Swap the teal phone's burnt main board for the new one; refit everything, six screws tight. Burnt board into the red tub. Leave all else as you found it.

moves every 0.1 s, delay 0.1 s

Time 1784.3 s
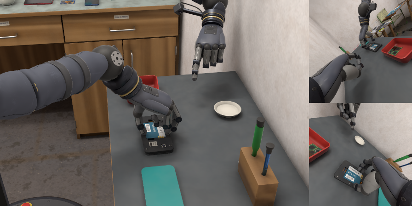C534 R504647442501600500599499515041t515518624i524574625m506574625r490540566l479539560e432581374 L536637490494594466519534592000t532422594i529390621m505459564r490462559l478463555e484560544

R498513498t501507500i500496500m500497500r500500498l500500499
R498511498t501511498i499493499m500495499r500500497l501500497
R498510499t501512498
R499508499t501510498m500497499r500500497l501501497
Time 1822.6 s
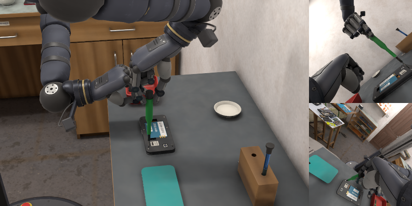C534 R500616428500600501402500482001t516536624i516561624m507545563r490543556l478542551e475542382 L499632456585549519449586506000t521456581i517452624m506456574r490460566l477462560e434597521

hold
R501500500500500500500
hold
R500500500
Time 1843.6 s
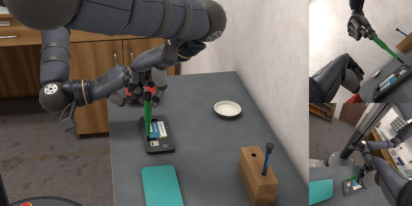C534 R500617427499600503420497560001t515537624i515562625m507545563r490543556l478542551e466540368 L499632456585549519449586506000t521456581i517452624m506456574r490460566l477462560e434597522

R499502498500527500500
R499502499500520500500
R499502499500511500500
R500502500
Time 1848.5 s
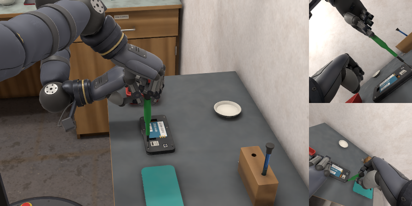C534 R498615427501600499597499525001t515537624i515562625m507545563r490543556l478542551e437549350 L499632456585549519449586506000t521456581i517452624m506456574r490460566l477462560e434597521

R501499500501458500500
R502498500501465500500e512470495
R502499500501470500500
R502499499501472500500
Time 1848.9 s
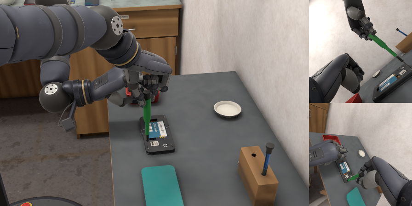C534 R498616427501600500571499571001t515537624i515562625m507545563r490543556l478542551e439540347 L499632456585549519449586506000t521456581i517452624m506456574r490460566l477462560e434597521

R501500500501472500500
R501500500500472500500
R501500501500472500500
R500499501500472500500e507514508
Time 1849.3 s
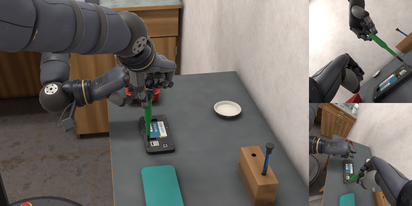C534 R499616426501600501532499595001t515537624i515562625m507545563r490543556l478542551e446534350 L499632456585549519449586506000t521456581i517452624m506456574r490460566l477462560e434597521

R500499501500465500500
R500500501500454500500
R501500502501446500500
R502500502500444501500
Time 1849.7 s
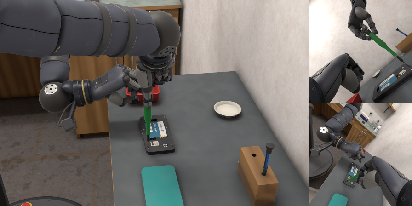C534 R499615427501600502475498597001t515537624i515562625m507545563r490543556l478542551e455541357 L499632456585549519449586506000t521456581i517452624m506456574r490460566l477462560e434597521

R502500502500443500500e538502539
R501499502500443500500
R500499502499443500500e533495541
R500500501498443499500e530490540
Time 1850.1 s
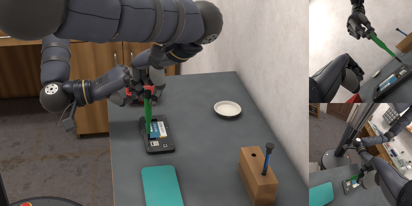C534 R500615427499600503417497555001t515537624i515562625m507545563r490543556l478542551e466541369 L499632456585549519449586506000t521456581i517452624m506456574r490460566l477462560e434597521

R500500501498450499500
R500500500499461500500
R500501500499475500500
R500501499499489500500
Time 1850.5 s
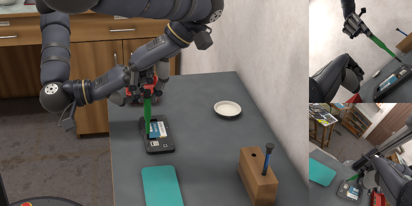C534 R500615428497600501401498486001t515537624i515562625m507545563r490543556l478542551e476539383 L499632456585549519449586506000t521456581i517452624m506456574r490460566l477462560e434597521

hold
hold
hold
hold
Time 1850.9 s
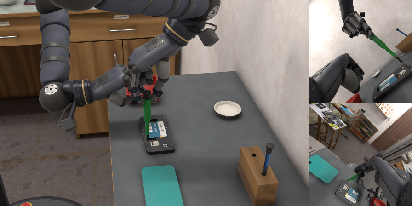C534 R500616428497600500403497477001t515537624i515562625m507545563r490543556l478542551e477539384 L499632456585549519449586506000t521456581i517452624m506456574r490460566l477462560e434597521

R501501501
R501502500
R500502500
R500502500
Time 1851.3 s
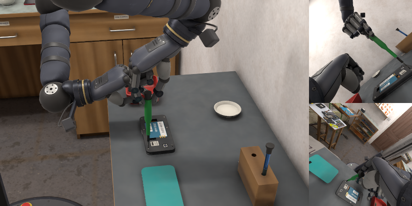C534 R500616428497600500403497477001t515537624i515562625m507545563r490543556l478542551e477539385 L499632456585549519449586506000t521456581i517452624m506456574r490460566l477462560e434597521

hold
R500501500
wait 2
R500499500
R500497500
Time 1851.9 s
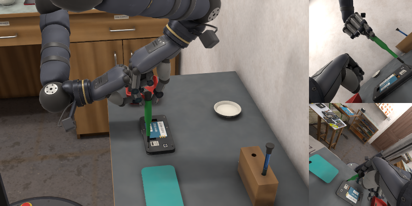C534 R500617428497600500403497477001t515537624i515562625m507545563r490543556l478542551e477539385 L499632456585549519449586506000t521456581i517452624m506456574r490460566l477462560e434597521

hold
R499500500
hold
R500502500t501518493
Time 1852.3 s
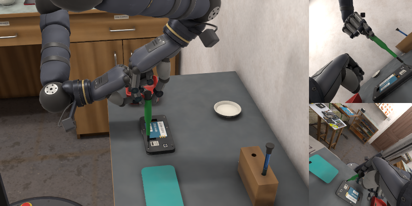C534 R500616428497600500403497477001t515537624i515562625m507545563r490543556l478542551e477539385 L499632456585549519449586506000t521456581i517452624m506456574r490460566l477462560e434597521

Re501497501
R500502501
R500501501
hold
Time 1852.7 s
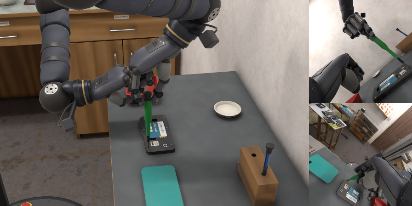C534 R500617428497600500403498477001t515537624i515562625m507545563r490543556l478542551e477538385 L499632456585549519449586506000t521456581i517452624m506456574r490460566l477462560e434597521

hold
R500499500
R500497500
hold
hold
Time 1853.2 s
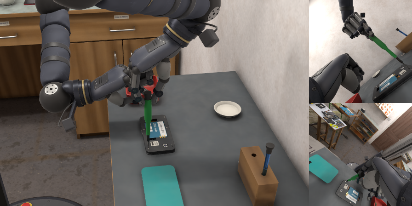C534 R500616428497600500403497477001t515537624i515562625m507545563r490543556l478542551e477538385 L499632456585549519449586506000t521456581i517452624m506456574r490460566l477462560e434597521

R499501501
R500503500
hold
R500501500
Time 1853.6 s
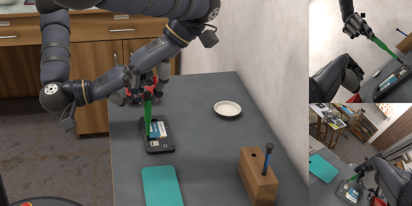C534 R500617428497600500403497477001t515537624i515562625m507545563r490543556l478542551e477538385 L499632456585549519449586506000t521456581i517452624m506456574r490460566l477462560e434597521

hold
hold
R500498500
R500496500
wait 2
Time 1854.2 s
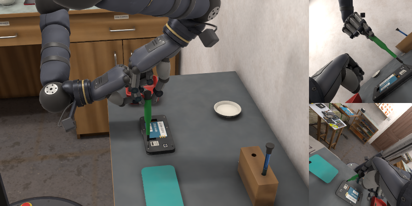C534 R500616428497600500403497477001t515537624i515562625m507545563r490543556l478542551e477538385 L499632456585549519449586506000t521456581i517452624m506456574r490460566l477462560e434597521

hold
R500501500
R500502499
R500502499
R500502500
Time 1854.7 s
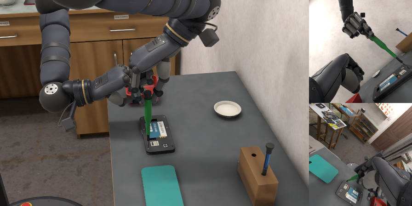C534 R500616428497600500403497477001t515537624i515562625m507545563r490543556l478542551e477538385 L499632456585549519449586506000t521456581i517452624m506456574r490460566l477462560e434597521

hold
R499501500
hold
hold
